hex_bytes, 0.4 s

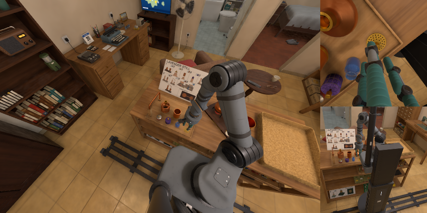R 210 782 315, 0 100 0, 90 0 -43, 38. Base. Camera 1661, 0 85 53, 100 0 0

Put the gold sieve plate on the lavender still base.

8038808B7800800800B42800800800
